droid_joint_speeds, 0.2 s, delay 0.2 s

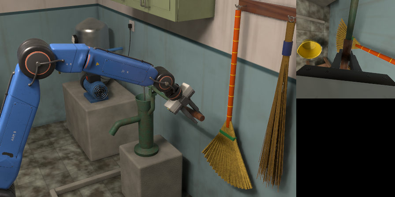R joints 24 18 95 2 28 -99, 1057 -423 771, 58 -25 -77, 75 -20 63, 27. Camera -107 -1263 1501, 65 64 -41, 70 -72 -2

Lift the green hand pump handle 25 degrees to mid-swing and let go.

[0.00, 0.00, -0.01, 0.00, 0.01, 0.00, 1.00]
